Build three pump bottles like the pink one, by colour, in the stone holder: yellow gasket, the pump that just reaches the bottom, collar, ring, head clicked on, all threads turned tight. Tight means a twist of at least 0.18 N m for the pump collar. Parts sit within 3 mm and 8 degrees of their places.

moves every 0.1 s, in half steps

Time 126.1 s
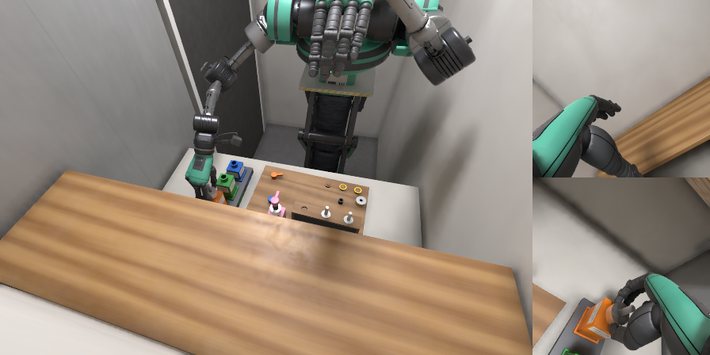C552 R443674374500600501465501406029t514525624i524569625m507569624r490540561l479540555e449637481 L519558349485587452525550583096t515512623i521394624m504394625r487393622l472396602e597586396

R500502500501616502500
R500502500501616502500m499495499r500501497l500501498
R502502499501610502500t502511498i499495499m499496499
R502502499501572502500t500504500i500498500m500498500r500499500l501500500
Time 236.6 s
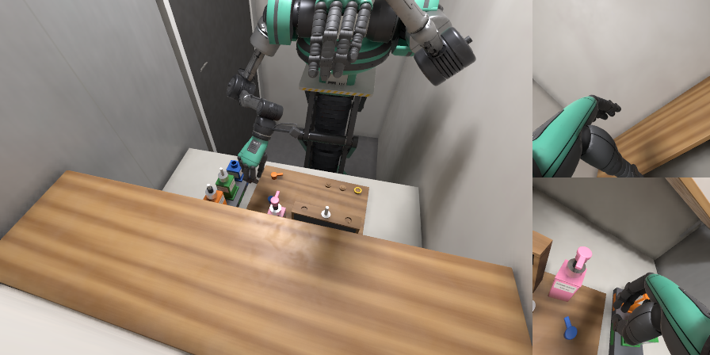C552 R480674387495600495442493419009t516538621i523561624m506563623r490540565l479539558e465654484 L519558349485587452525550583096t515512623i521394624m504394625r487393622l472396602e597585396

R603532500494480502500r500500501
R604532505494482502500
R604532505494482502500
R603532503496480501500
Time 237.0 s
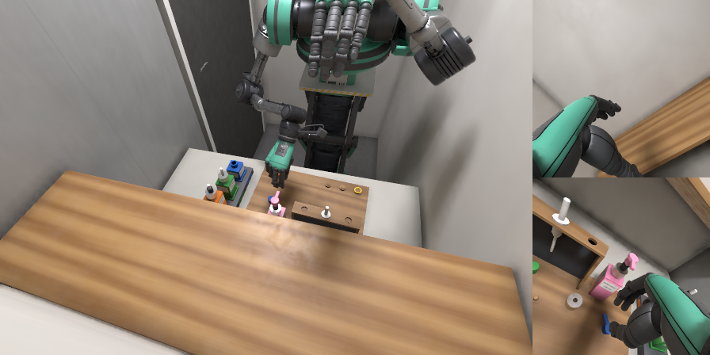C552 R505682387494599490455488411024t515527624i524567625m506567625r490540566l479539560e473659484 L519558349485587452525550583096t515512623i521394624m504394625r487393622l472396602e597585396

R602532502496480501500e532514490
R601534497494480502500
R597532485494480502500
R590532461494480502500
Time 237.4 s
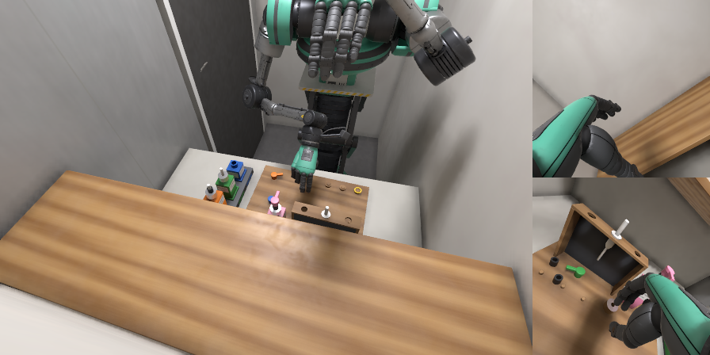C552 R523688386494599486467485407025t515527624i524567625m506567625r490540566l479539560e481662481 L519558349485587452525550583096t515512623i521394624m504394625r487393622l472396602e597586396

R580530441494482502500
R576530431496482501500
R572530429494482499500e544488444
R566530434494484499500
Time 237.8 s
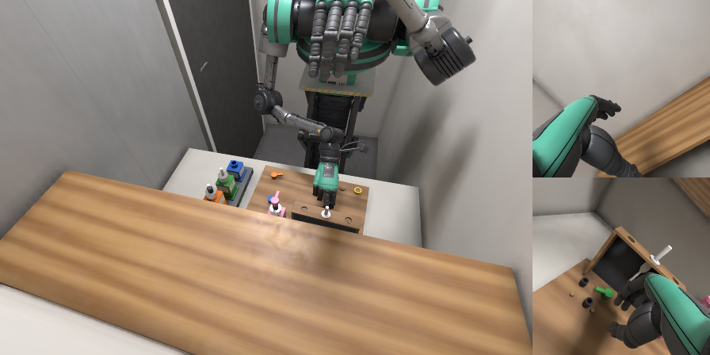C552 R541695371495598482481481404025t515527624i524567625m506567625r490540566l479539560e491661470 L519558349485587452525550583096t515512623i521394624m504394625r487393622l472396602e597585396

R556532443494486499500
R539534462496490501500
R522532479497494500500
R507520490
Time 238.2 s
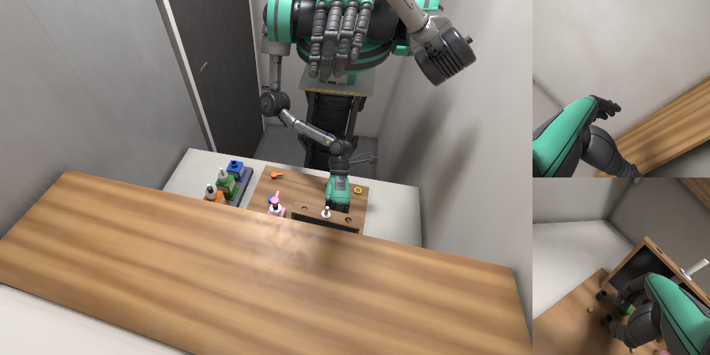C552 R548701364496598480487479403025t515527624i524567625m506567625r490540566l479539560e498659464 L519558349485587452525550583096t515512623i521394624m504394625r487393622l472396602e597585396

hold
hold
hold
R498510501
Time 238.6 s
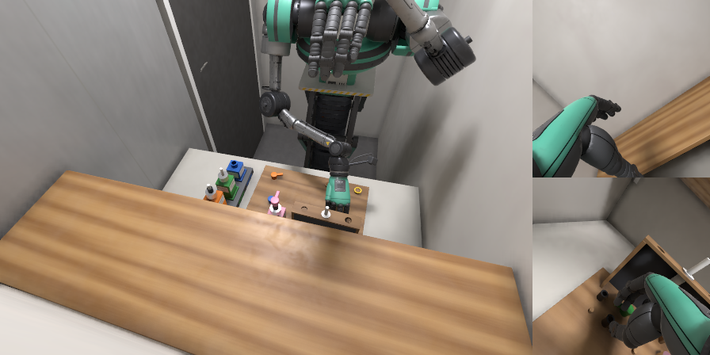C552 R548702363497598479487479403025t515527624i524567625m506567625r490540566l479539560e499659464 L519558349485587452525550583096t515512623i521394624m504394625r487393622l472396602e597585396

R498520501
R500526500
R500524500
R500520500
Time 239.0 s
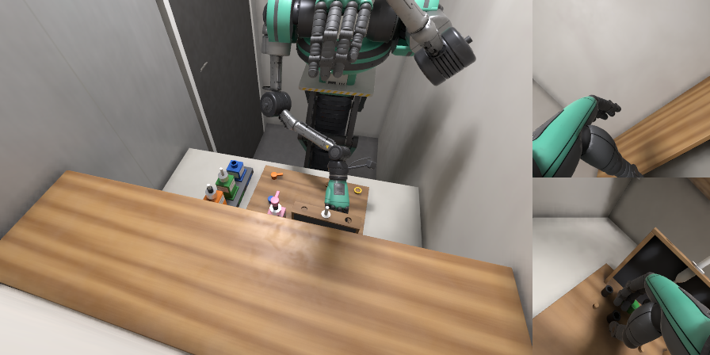C552 R548707363497598480487479403025t515527624i524567625m506567625r490540566l479539560e499660464 L519558349485587452525550583096t515512623i521394624m504394625r487393622l472396602e597585396

R498516501
hold
hold
Rt501503500i500498500m500497500
R500502500t500505500i500496500m500495500
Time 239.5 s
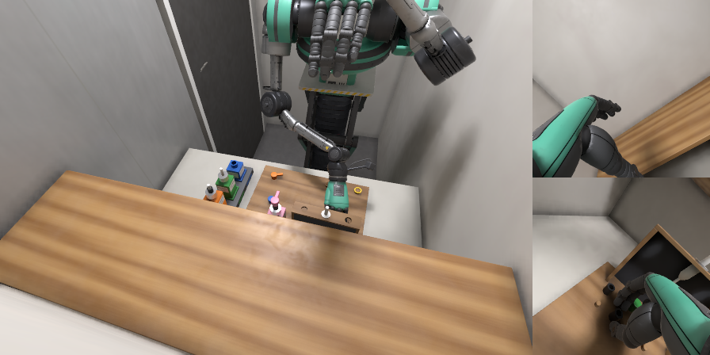C552 R548709363497598479487479403024t515528624i524566625m506566626r490540566l479539560e500660464 L519558349485587452525550583096t515512623i521394624m504394625r487393622l472396602e597585396

Ri500496500m500495500
R500502500t500504500i500496500m500495500
Rt500503500i500496500m500495500
Rt500503500i500496500m500495500
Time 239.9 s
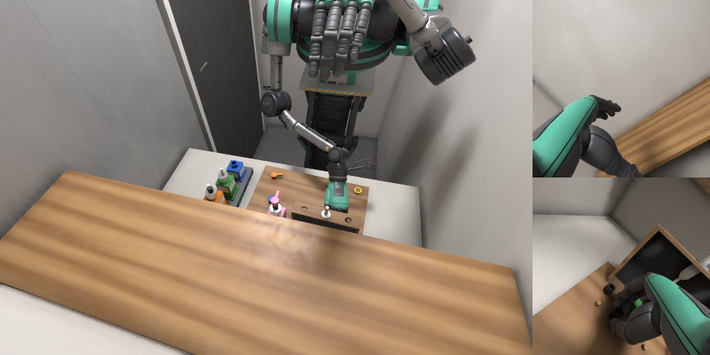C552 R548709363497598480487479403013t515533624i524562625m506560626r490540566l479539560e500660464 L519558349485587452525550583096t515512623i521394624m504394625r487393622l472396602e597585396

Rt500499500m500494499
Rt500502500i500499500m500498499l500500499
Rt501507498i499497499m500498498r500500498l500500498
Rr500500497l501500497
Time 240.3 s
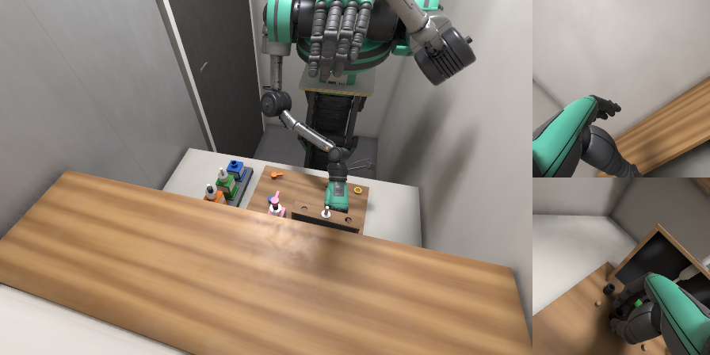C552 R548709363497598479487479403012t515532624i524560626m506558626r490540566l479539560e500660464 L519558349485587452525550583096t515512623i521394624m504394625r487393622l472396602e597585396

Rt501509498i499496499m500497499
R500496500t500507498m500496499r500500497l501500497
R500490500r500500497
R500482500l500500498
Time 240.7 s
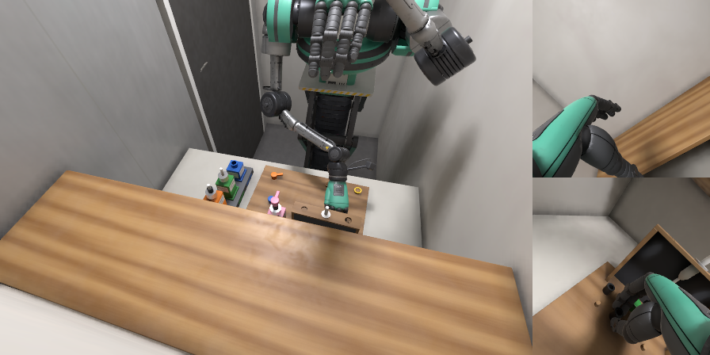C552 R548708363497598480487479403010t515534624i523560626m506558625r490540562l479539556e500660464 L519558349485587452525550583096t515512623i521394624m504394625r487393622l472396602e597585396

R500476500r500500497l500500498
R500472500
R500474500
Rm500497499r500501498l500501499
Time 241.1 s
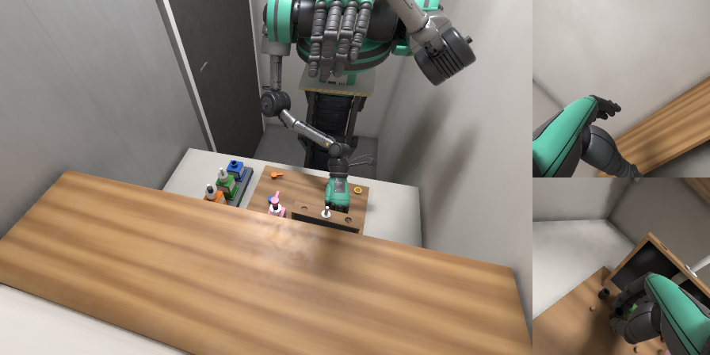C552 R548703363497598479487479403010t515533624i523560626m506557625r490540559l479539554e499660464 L519558349485587452525550583096t515512623i521394624m504394625r487393622l472396602e597585396

R500494500
hold
Rr499501499l500501499
R500496503
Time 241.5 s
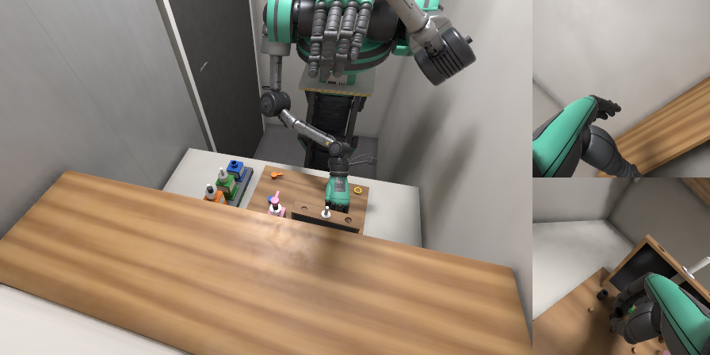C552 R548702363497598480487479403010t515533624i523560626m506558626r490541558l479540553e499660464 L519558349485587452525550583096t515512623i521394624m504394625r487393622l472396602e597585396

R494484516500502500500e485502506
R486468529500506500500
R464450533500514500500
R442438529500520500500
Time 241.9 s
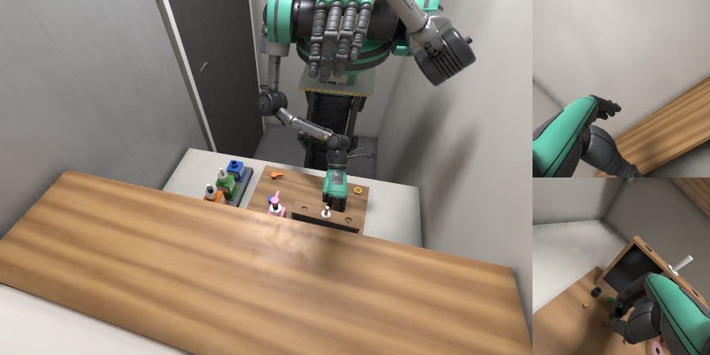C552 R546698367496598479484479403010t515533624i523560626m506558626r490542557l478541552e495661467 L519558349485587452525550583096t515512623i521394624m504394625r487393622l472396602e597586396

R424436524500522500500
R416442523502522499500
R410450525503524500500e459496519
R408456526503524500500e458496520
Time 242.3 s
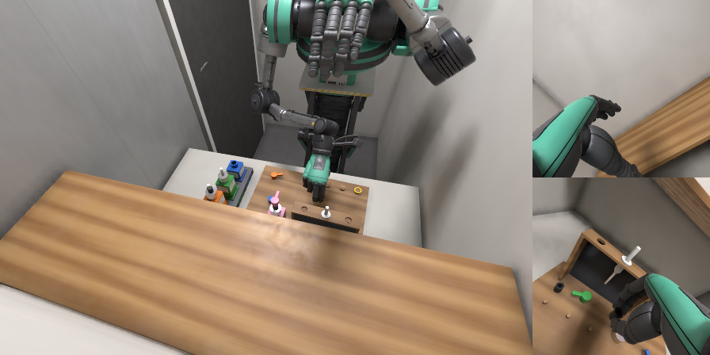C552 R528684373494598480467479408010t515533624i523560626m506558626r490542557l478541552e487661471 L519558349485587452525550583096t515512623i521394624m504394625r487393622l472396602e597585396

R406458527500526500500e459496522
R405460528500526500500
R405460528501524502500
R406460527503524500500
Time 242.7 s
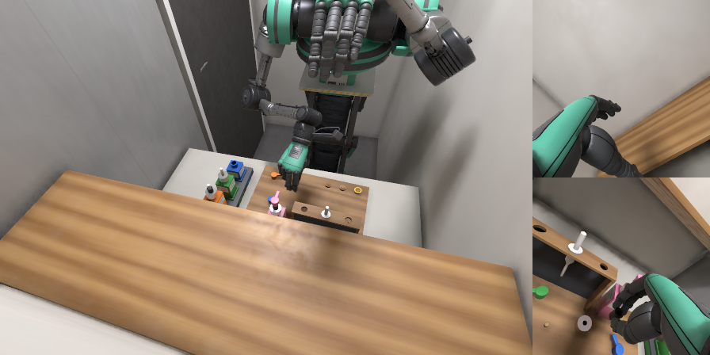C552 R509676379490598482452479415010t515533624i523560626m506558626r490542557l478541552e479660477 L519558349485587452525550583096t515512623i521394624m504394625r487393622l472396602e597586396

R405462525502524499500
R404464527500524500500
R403468529500524500500e460486523
R403470529501524502500e460484523
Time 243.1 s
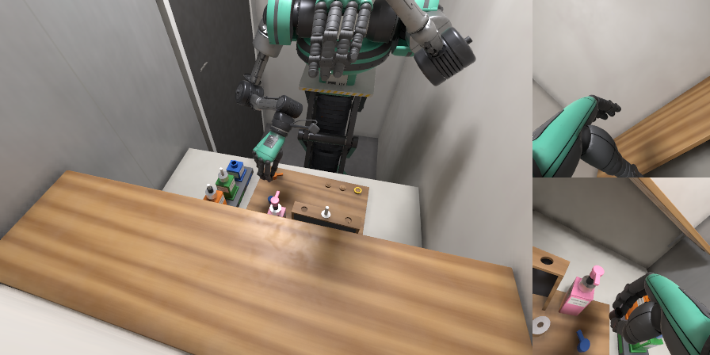C552 R489668385488598484438480424010t515533624i523560626m506558626r490542557l478541552e472658481 L519558349485587452525550583096t515512623i521394624m504394625r487393622l472396602e597586396

R403472529503524500500e466484524
R402474528502522499500e469484525
R403472529500522500500
R403474529500522500500
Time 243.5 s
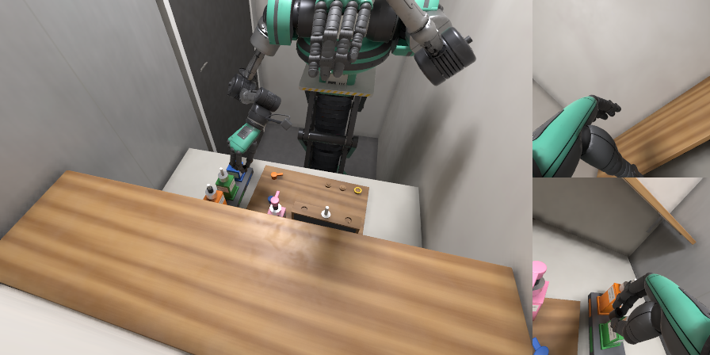C552 R469663391487598486426481435010t515533624i523560626m506558626r490542557l478541552e465655487 L519558349485587452525550583096t515512623i521394624m504394625r487393622l472396602e597586396

R409476528500522500500
R417484525500520500500
R439504518501516502500
R464520511501510502500
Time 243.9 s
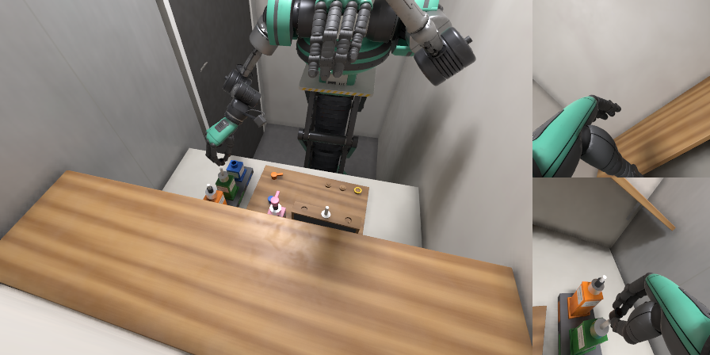C552 R452660396485598488418481446010t515533624i523560626m506558626r490542557l478541552e461653491 L519558349485587452525550583096t515512623i521394624m504394625r487393622l472396602e597585396

R485518503
R496508501
hold
hold
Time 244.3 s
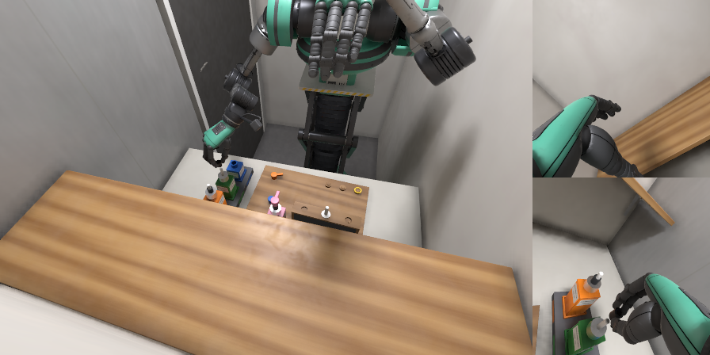C552 R450662396485598489417481447010t515533624i523560626m506558626r490542557l478541552e461653492 L519558349485587452525550583096t515512623i521394624m504394625r487393622l472396602e597585396

R503508500
R506518501
R506520501
R503516500
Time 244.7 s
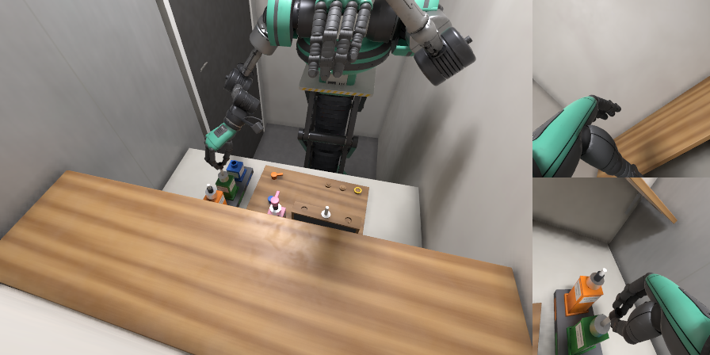C552 R450666396484598489417481447010t515533624i523560626m506558626r490542557l478541552e462654493 L519558349485587452525550583096t515512623i521394624m504394625r487393622l472396602e597585396

R500514500
R500514500e497498507
R500510500
hold
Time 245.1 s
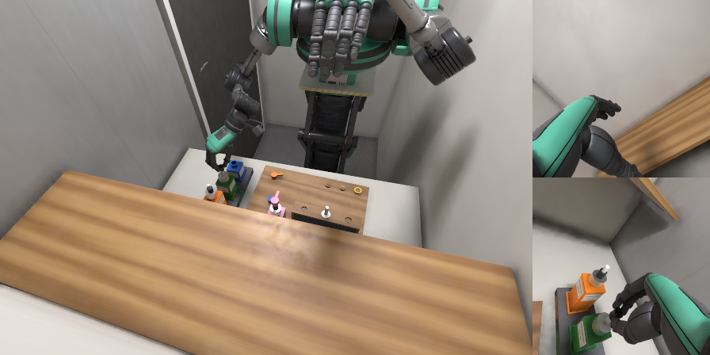C552 R450668396485598489417481447010t515533624i523560626m506558626r490542557l478541552e462653495 L519558349485587452525550583096t515512623i521394624m504394625r487393622l472396602e597585396

hold
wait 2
R500508500
R500518500
R500526500
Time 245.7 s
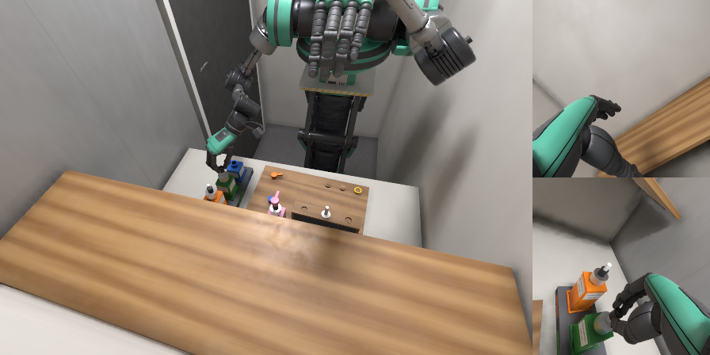C552 R450671396484598489417481447010t515533624i523560626m506558626r490542557l478541552e462654495 L519558349485587452525550583096t515512623i521394624m504394625r487393622l472396602e597585396

R500528500
R500522500
R500516500t500505499i500497499m500498499r500501500
R500508500t500502500i500499500m500499500r500501500
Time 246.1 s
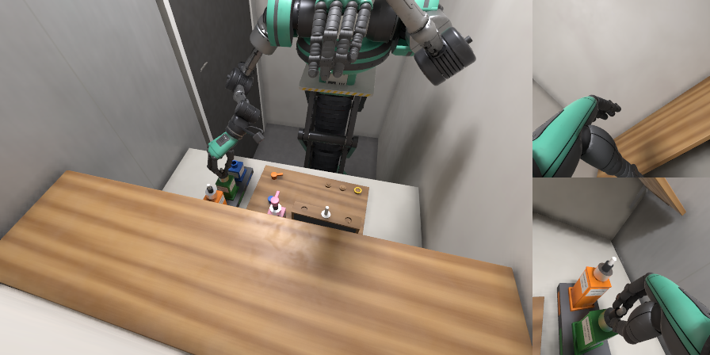C552 R450675396484598489417481447011t515533624i524560626m506558626r490542557l478541552e463655497 L519558349485587452525550583096t515512623i521394624m504394625r487393622l472396602e597585396

Rt500499500i500501500m500501500r500499500
Rt500499500i500502500m500502500r500499500
Rt500498500i500502500m500502500
Rt500498500i500503500m500503500
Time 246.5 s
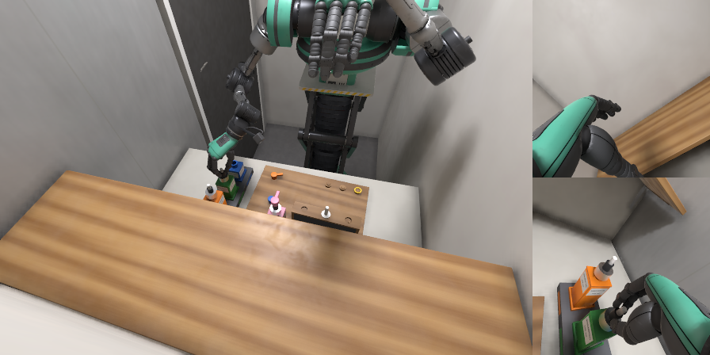C552 R450675396484598489417481447015t515531625i524562626m506560626r490541557l478541552e463655497 L519558349485587452525550583096t515512623i521394624m504394625r487393622l472396602e597585396

Rt500495500i500505500m500506500r500500501l500500501
Rt500497500m500506500r500499504
Ri500502500l501497503
Rl501497504
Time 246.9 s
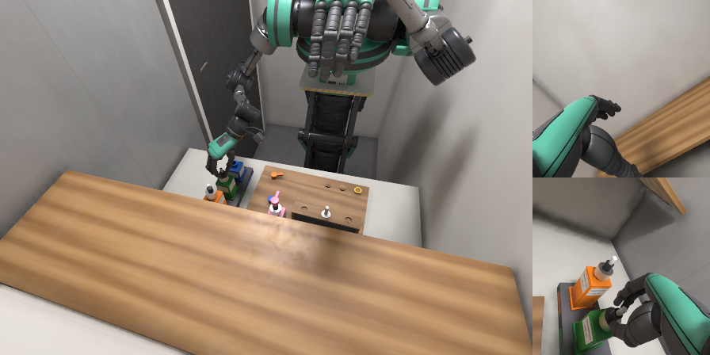C552 R450675396484598489417481447023t515528625i524566626m506566626r490540560l478540554e463655497 L519558349485587452525550583096t515512623i521394624m504394625r487393622l472396602e597585396

R501496502r500500502l501498503
R501476502r500500502
R504454499t500498500i500501500m500502500r500500502l500500502
R524442495502492499500t500494500i500505500m500505500r500500502
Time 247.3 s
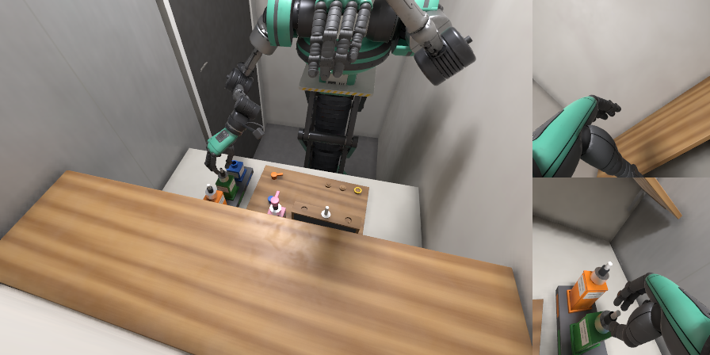C552 R451669396484598489417481447025t514527625i524567626m506567626r490540563l479538557e463654495 L519558349485587452525550583096t515512623i521394624m504394625r487393622l472396602e597585396

R550448494500484497500r500500502
R577476492502476496500r500500502l501501501e501500484
R594504490503470498500r500500502
R601520487503468498500l500501501
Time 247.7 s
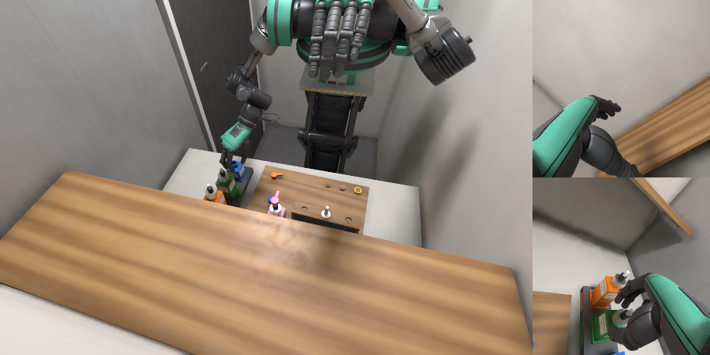C552 R467666394488599488428483433034t514522625i524571626m506571626r490540566l479539559e463654492 L519558349485587452525550583096t515512623i521394624m504394625r487393622l472396602e597585396

R603522486503466498500
R602522489504466495500
R602520489504466495500
R602520489503468498500
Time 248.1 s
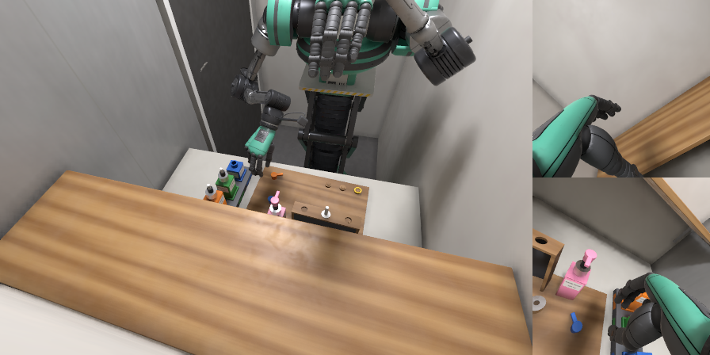C552 R486670392493599489443487419034t514522625i524571626m506571626r490540566l478539559e468657489 L519558349485587452525550583096t515512623i521394624m504394625r487393622l472396602e597585396

R602522489503468498500
R600528493503466498500e520508483
R599532498503466498500e516508488
R595540506505466497500
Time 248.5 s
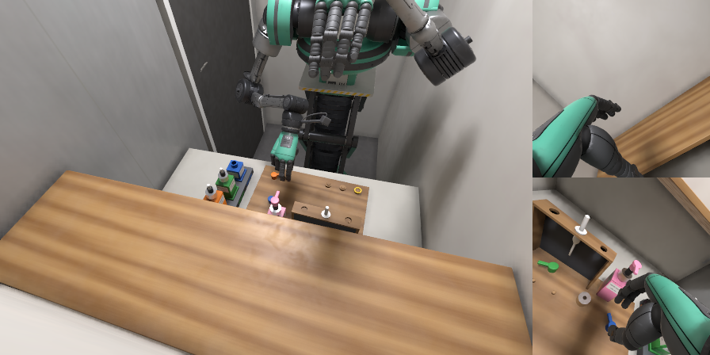C552 R507676391496599490464489407034t514522625i524571626m506571626r490540566l478539559e473659486 L519558349485587452525550583096t515512623i521394624m504394625r487393622l472396602e597585396

R596542511505466497500
R594544512504464499500
R596544511504464499500
R595542509504466499500
